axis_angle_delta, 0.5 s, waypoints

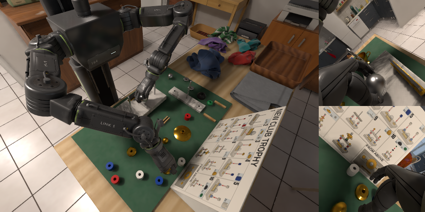R 693 -165 63, -1 0 -100, 100 0 -1, 60, tips 12 3 104, 20 76 106, 6 75 105, -8 33 55, -18 33 50. L 404 -1 93, -1 0 -100, 0 100 0, 43, tips 12 -11 104, 21 -66 105, 6 -67 105, -8 -36 47, -19 -35 43. Base. Camera 777 -321 657, -39 47 -79, 74 67 3

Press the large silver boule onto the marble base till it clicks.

right position: 1.1 -0.3 -1.1; rotation: -0.02 -0.98 -0.20 0.6; gripper: 6.0; thumb: 0.0 -0.1 0.0; index: 0.0 0.0 0.0; middle: 0.0 0.0 0.0; ring: -0.1 0.0 0.0; little: 0.0 0.0 0.0
left position: 0.0 0.0 0.0; rotation: -0.70 -0.71 0.08 0.6; gripper: 2.8; thumb: 0.7 -4.8 -2.2; index: -0.4 2.7 -0.8; middle: -0.1 2.6 -1.0; ring: 0.0 0.1 0.1; little: 0.0 0.1 0.1
base: 0.0 -0.1 0.0
